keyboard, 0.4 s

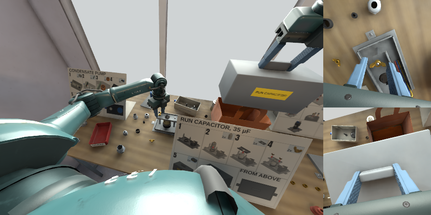R 330 126 307, 7 95 29, 97 0 -24, 59. L -12 461 431, 1 100 0, 78 -1 63, 38. Base. Head 21 44. Camera 1419, 0 69 72, 100 0 0

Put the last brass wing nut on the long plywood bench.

R> x10 L> d1 q16 x38
